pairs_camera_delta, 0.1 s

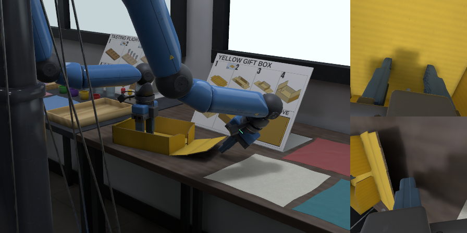R 156 101 1485, -53 59 61, 65 75 -16, 0. L -105 70 1630, 0 96 29, -50 25 -83, 50. Base. Camera 553, 1 -96 -29

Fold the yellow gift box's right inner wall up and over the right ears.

R: position x=+1 y=+2 z=+1 rotation rx=-0.1 ry=+0.0 rz=+0.0 grip=+2 | L: position x=-1 y=+8 z=+1 rotation rx=-0.2 ry=-0.1 rz=+0.0 grip=+1 | base forward=+0 left=+0 turn_left=+0.0
